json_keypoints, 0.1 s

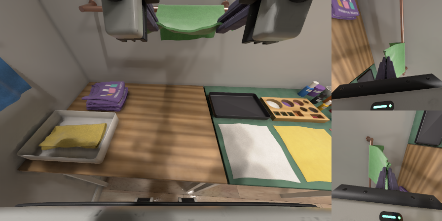R 486 -141 1206, 87 6 -50, -50 3 -87, 8. L 495 33 1205, 85 -16 -50, 50 -3 86, 3. Base. Head 0 50. Camera 147 0 1280, 64 0 -77, 0 -100 0
{"right": {"points": [382.0, -148.6, 1265.5, 492.8, -141.8, 1217.9, 478.9, -141.0, 1193.8]}, "left": {"points": [392.9, 52.6, 1265.0, 500.7, 32.9, 1214.8, 489.2, 33.6, 1195.1]}, "base": [0.0, 0.0, 0.000], "head": [0.001, 0.872]}

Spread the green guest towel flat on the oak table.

{"right": {"points": [367.2, -146.2, 1281.2, 473.3, -138.0, 1224.1, 457.4, -137.1, 1201.4]}, "left": {"points": [379.0, 56.5, 1280.5, 481.4, 36.9, 1220.2, 469.7, 37.5, 1203.5]}}
